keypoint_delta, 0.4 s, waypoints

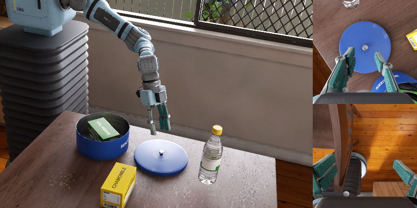R -818 608 1099, 0 100 0, -96 0 26, 120. L 73 701 1062, 25 93 -27, -73 0 -68, 46. Camera 824, 4 49 87, 100 -9 0

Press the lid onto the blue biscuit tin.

R500500500 L520580480495500500500499495
